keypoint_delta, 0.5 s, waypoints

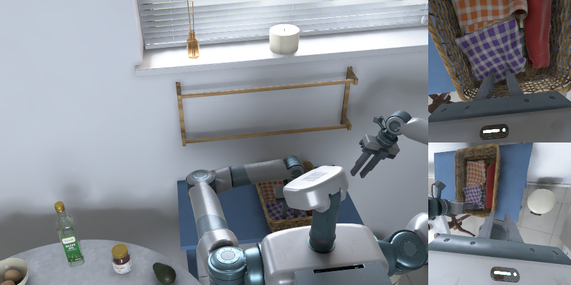R 484 1145 1365, -38 92 11, 92 37 9, 29. L 233 1334 1324, 0 100 -1, 100 0 10, 33. Base. Camera 1364, -3 58 81, 100 5 0

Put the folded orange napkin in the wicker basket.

R500500500 L500506500496500501505500502 B500500500
